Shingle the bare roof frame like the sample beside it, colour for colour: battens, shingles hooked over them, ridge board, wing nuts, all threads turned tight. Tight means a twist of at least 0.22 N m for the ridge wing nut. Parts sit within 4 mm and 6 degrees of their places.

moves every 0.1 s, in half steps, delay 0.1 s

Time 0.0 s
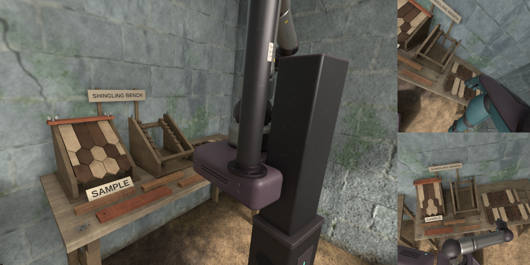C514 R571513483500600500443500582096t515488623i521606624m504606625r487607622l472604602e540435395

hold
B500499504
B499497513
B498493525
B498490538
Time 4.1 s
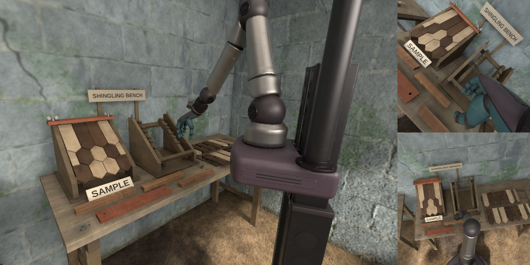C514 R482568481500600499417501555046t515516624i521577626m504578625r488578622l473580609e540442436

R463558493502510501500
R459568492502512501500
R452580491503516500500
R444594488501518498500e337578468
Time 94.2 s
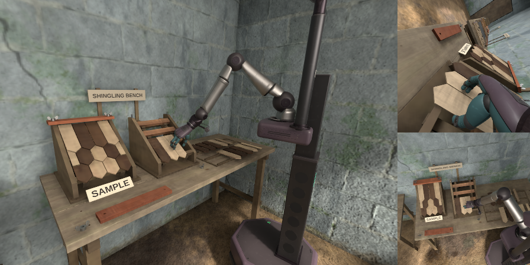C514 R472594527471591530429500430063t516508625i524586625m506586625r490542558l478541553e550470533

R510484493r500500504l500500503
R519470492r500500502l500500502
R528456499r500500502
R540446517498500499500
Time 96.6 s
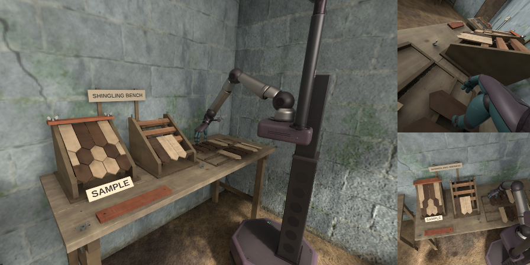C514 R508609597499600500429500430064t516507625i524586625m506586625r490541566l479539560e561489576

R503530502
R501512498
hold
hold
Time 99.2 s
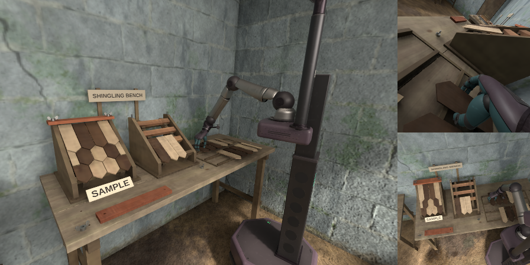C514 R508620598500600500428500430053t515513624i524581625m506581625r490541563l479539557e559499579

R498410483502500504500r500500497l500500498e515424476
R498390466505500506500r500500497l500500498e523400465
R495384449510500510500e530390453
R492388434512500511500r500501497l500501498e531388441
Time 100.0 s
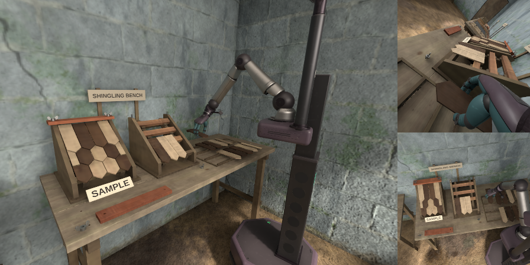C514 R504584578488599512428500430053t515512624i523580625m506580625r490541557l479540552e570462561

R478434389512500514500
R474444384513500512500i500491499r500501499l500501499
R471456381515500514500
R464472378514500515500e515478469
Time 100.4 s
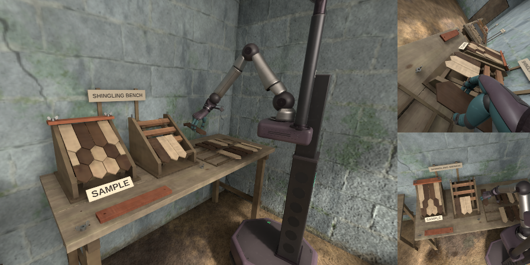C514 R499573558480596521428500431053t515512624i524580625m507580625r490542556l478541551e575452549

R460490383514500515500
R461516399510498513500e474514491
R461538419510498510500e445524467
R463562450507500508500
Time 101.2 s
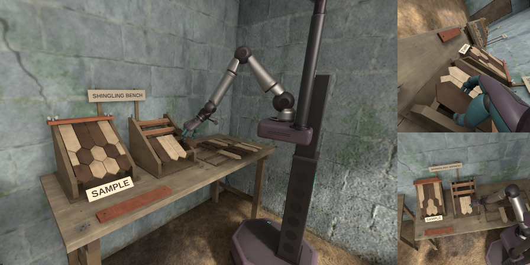C514 R484587536470590531429500430053t515512624i524580625m507580625r490543556l478542551e559461539

hold
hold
hold
hold
R503498502
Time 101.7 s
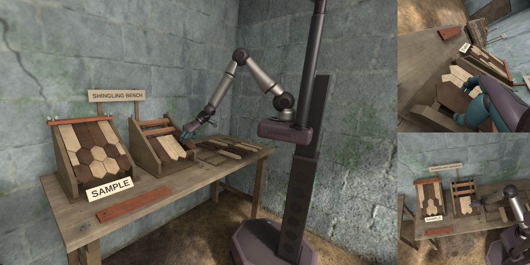C514 R484589536470590530428500430053t515512624i524580625m507580625r490543556l478542551e558463539

hold
R503498502
R503498502
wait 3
R500502503
R498506503503500500500
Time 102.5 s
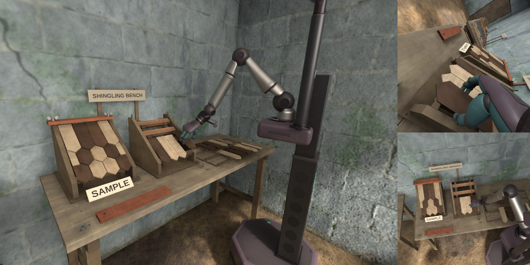C514 R484589537470590530428500430053t515512624i524580625m507580625r490543556l478542551e558463539

R495514506
R494518508
R496520509
R497516508498500499500
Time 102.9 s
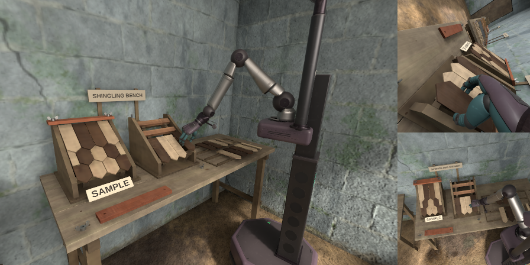C514 R483592538470590532428501430053t515512624i524580625m507580625r490543556l478542551e556465539

R502512501
R504506498t500514499i499493500m499493499
R505504496t500505500i500498500m500498500
R505502496t500499500i500501500m500501500
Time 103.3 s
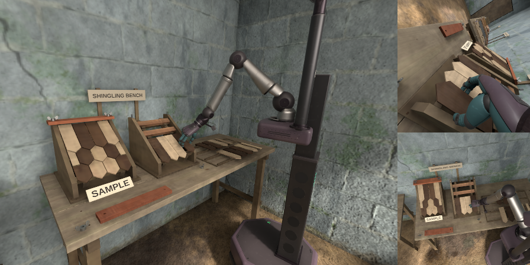C514 R483594538471590531429501430053t515512624i524580625m506580625r490543556l478542551e555467540

Rt500497500i500503500m500503500
Rt500496500i500505500m500505500
hold
Rr500498502l500499501
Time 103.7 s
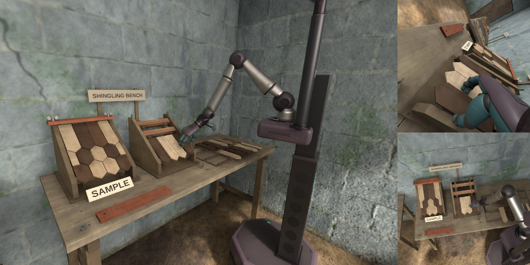C514 R483594538471590531429501430062t515508625i524585625m506585625r490543556l478542551e554467540

Rr500498506l501498505
Rr500500505l500499504
R506494499t500511500i499489500m500489500r500499508l501499507
R509484494i499488500m500488500
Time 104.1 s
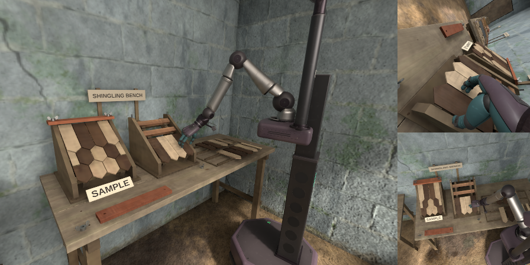C514 R483594538471590531429501430063t515507625i524586625m506586625r490541561l478540555e554467540

R519474494t500511500i500488500m500488500
R532466501t500503500i500495500
R550468523498500499500t500503500
R565474553497500498500t500500499i500499500
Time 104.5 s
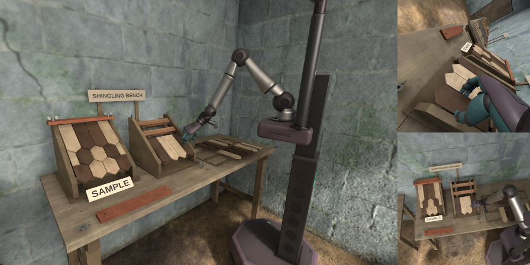C514 R486590538471590531429501430039t515518625i524573625m506573626r490540566l479539559e557463539

R576486579495500496500t500506499i500496500m500497499r500500499l500500499
R580496597494500495500t500502500i500499500m500499500r500501500l500499500e546488569
R579502601493500492500m500501500
R578508606492500491500i500502500r500500501l500500501
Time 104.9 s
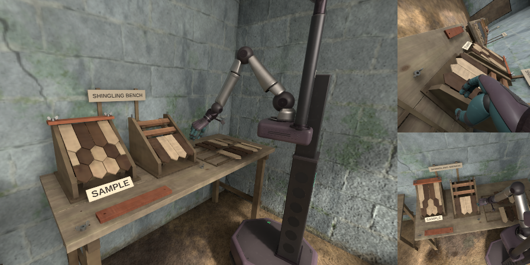C514 R500588552473592528429500430034t515522624i524571625m506571625r490540565l479539559e566459549

R576512606490500490500
R574516608490500490500
R574518608490500490500
R574518608490500490500
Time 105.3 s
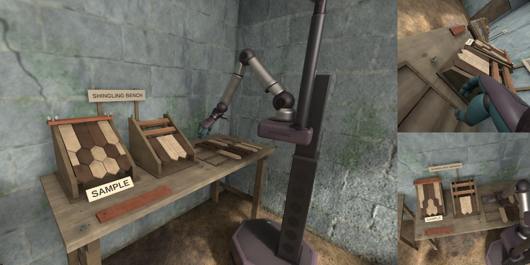C514 R513590571478595523429500430036t515521625i524572625m506573625r490540566l479539560e572460559

R572520608490500490500
R572522608490500490500
R570522610490500490500
R569524609490500490500
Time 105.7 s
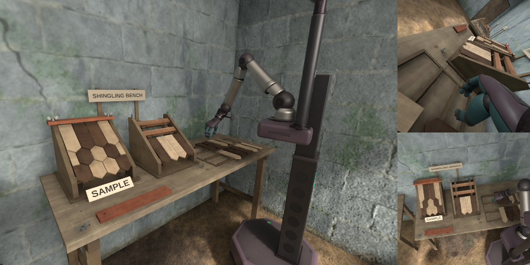C514 R528595593484598516429500430036t515521625i524572625m506573625r490540566l479539560e574466570

R569524609490500490500
R567526607490500490500
R567528607492500491500e513562560
R567530607492502491500e517568560
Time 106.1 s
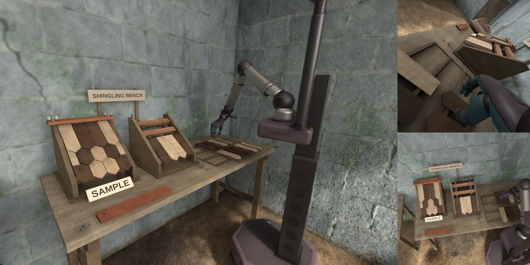C514 R538599610490599510429499430036t515521625i524572625m506573625r490540566l479539560e574474578

R567530607492502491500e521576563
R566532606490500490500e522584561
R566534606493500490500e526592562
R564538605493500492500e534598558
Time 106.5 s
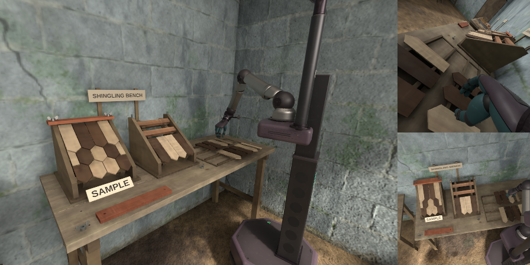C514 R552606632496600503428499430036t515521625i524572625m506573625r490540566l479539560e579491592

R562540601495500494500e540608557
R557544595e546610549
R547542577500500497500e543600539
R533538552
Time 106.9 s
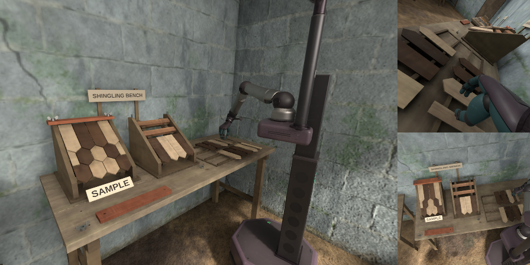C514 R562612647499600500428499430036t515521625i524572625m506573625r490540566l479539560e585506599

R517526528
R507514510500500500500
hold
hold
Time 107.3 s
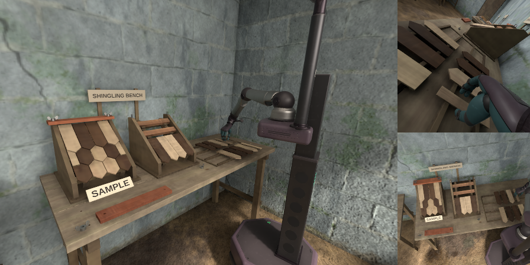C514 R565617653500600499428499430036t515521625i524572625m506573625r490540566l479539560e590517602

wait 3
R498498496
hold
R498498496
hold
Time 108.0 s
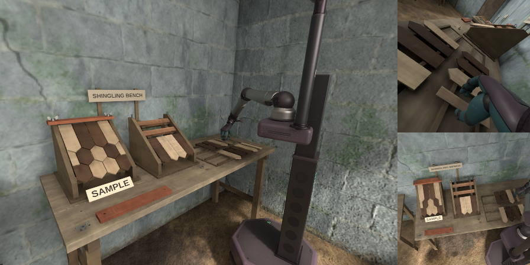C514 R565617653500600500428500430036t515521625i524572625m506573625r490540566l479539560e590517602

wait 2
R500502497
R500506497
R500514497
R498518499
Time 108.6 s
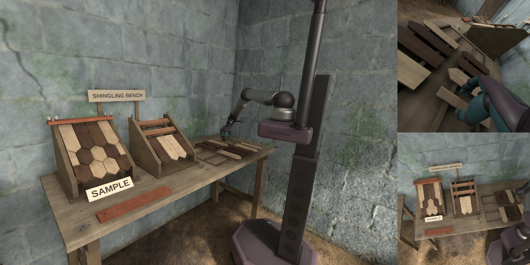C514 R564618653500600500428500430036t515521625i524572625m506573625r490540566l479539560e589517602

R498518499
R500512497
R500506497
hold
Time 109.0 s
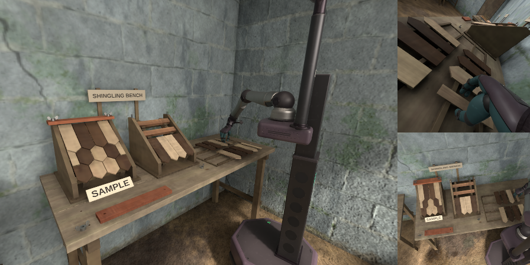C514 R564621653500600500428500430036t515521625i524572625m506573625r490540566l479539560e590520603

hold
Rt500507500i500494500m500494500
Rt500503500i500499500m500499500
R501500498t500508498i500496499m500496499r500500499l500500499
Rt500505500i500495500m500495500r499500500l501500500
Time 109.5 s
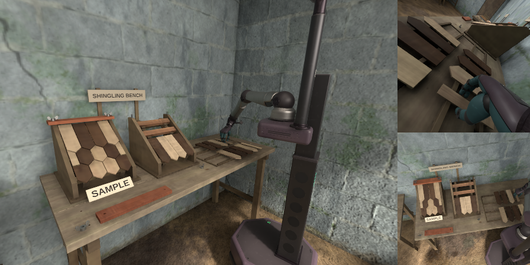C514 R564621653500600500428500430029t515525625i524569626m506569625r490540566l479539560e590521603

Rt500504500i500495500m500495500r499500500
Rt500498500i500501500m500501500
Rt501505498i499499499m500499499r500500499l500500499
Rt501512497i499496499m500496498r501500497l500500497
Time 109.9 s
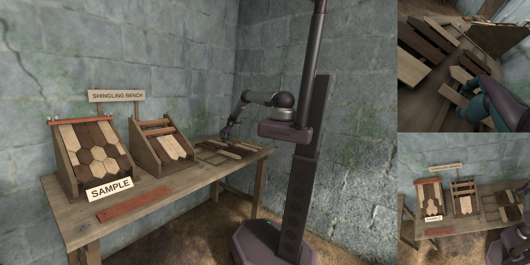C514 R564621653500600500428500430026t515526624i524568625m506568625r489540566l479539560e590521603

Rt502516495i499492498m499492497
Rt501514496r500500497
R500500497t501514496i499491498m499491497r500500497l501501498
Rr500500497l501501498
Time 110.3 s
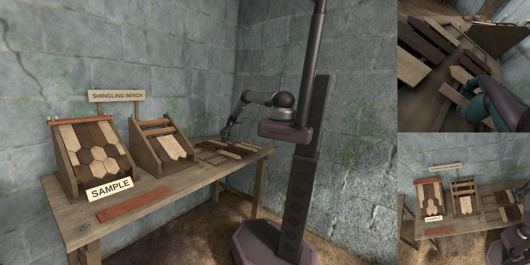C514 R564622653500600500428500430023t515529623i523567625m506567625r490540563l479539557e590521603

R500496497m500492498r500500497l501501498
R501484496r500500497l500500498
R499466494
R489440482t501515496r500501497l500500498
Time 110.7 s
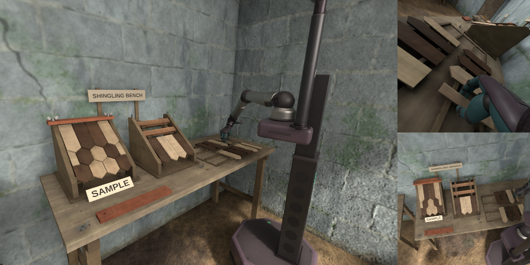C514 R564621652500600499428499430023t515529624i523567625m506566625r490540560l479540554e590520602

R475420464502500501500
R457412443
R445414427503500502500r499501499l500501499e460382453
R438420416503500502500e463388445
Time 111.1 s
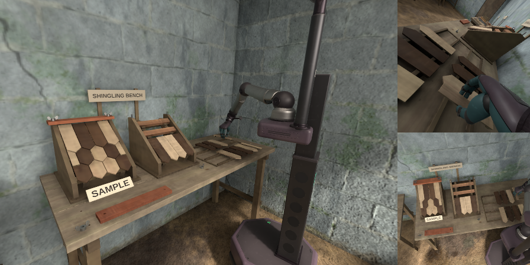C514 R560609647499600500428500430023t515529624i523567625m506566625r490541557l479540552e584505599

R434424411505500504500
R432430407504500505500r500502499l500501499
R430434406505500506500
R429438405505500506500
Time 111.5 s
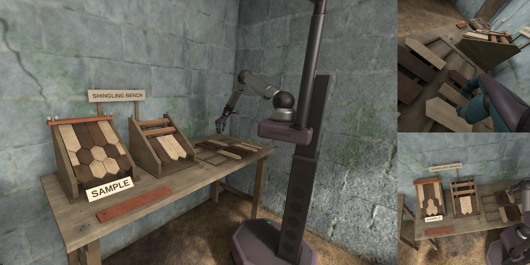C514 R546594630496600504428500431023t515529624i523567625m506566625r490542556l478542551e577481585

R429442405505500506500
R427444403505500506500e489430432
R427446403507500508500
R424448404507500508500
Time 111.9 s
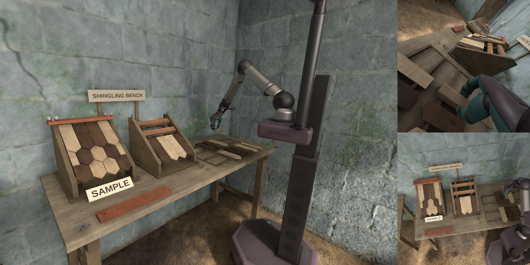C514 R534585615493600507428500431023t515529624i523567625m506566625r490543556l478542551e574471575

R424452404507498508500
R424454404507498508500
R426456402507500508500
R424456401507500508500
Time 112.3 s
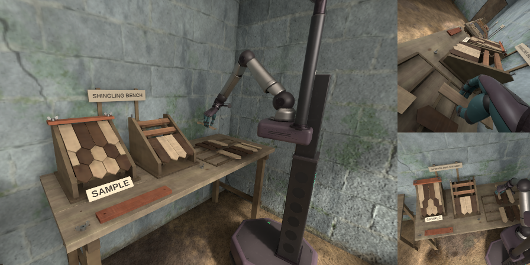C514 R520576598489599512429500430023t515529624i523567625m506566625r490543556l478542551e573461562

R424458401507500508500
R423460403507500508500
R423462403507500508500e501478446
R421466401507500508500e500482450
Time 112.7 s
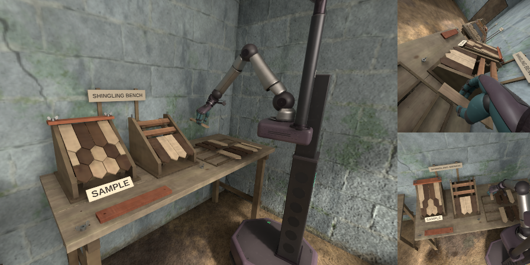C514 R504568579484597517428500430023t515529624i523567625m506566625r490543556l478542551e573453547

R421468401507500508500e496488452
R418468402507500508500e490492450
R418470402507500508500e484496451
R417474403507500508500t500515496e480502453
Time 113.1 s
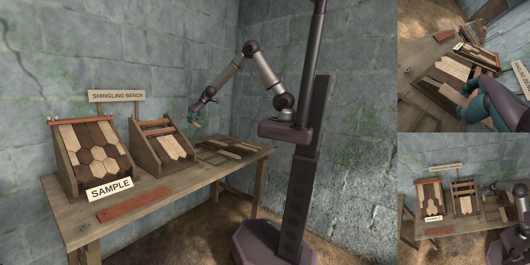C514 R491563563480596520428500430023t515529624i523567625m506566625r490543556l478542551e572451540

R417478403507500508500e476506452
R417482403507500508500e471512451
R416484402507500508500e467518448
R414490404507500508500e462526447
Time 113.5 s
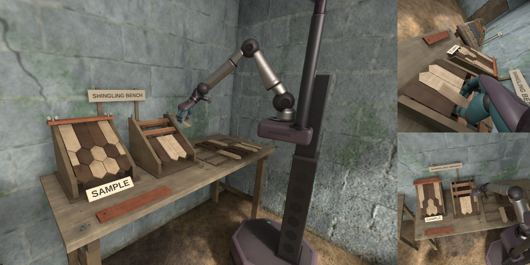C514 R475559546477594524428500430023t514529624i523566625m506566625r490543556l478542551e568452531

R412496407507500508500
R411506409507500508500
R410514410505500506500
R411530419505500506500
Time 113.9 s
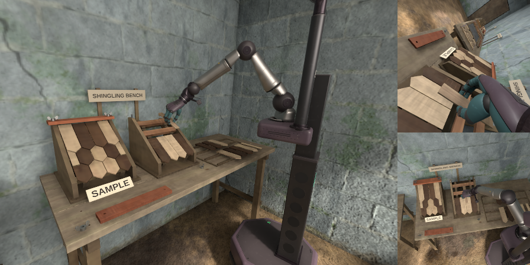C514 R456558527473592529428500430023t514529624i523566625m506566625r490543556l478542551e558460518

R413546430504500505500
R424564451
R440574473502500504500
R463568493e458564506
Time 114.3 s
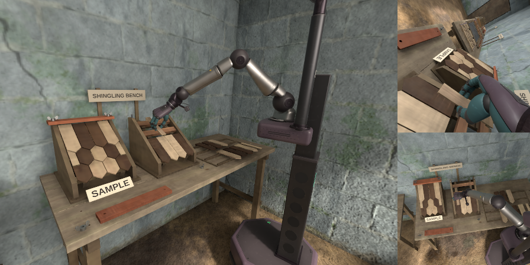C514 R442566515471591530428500430023t514529624i523566625m506566625r490543556l478542551e549471510

R480550503e472544514
R494526505e485524514
hold
hold
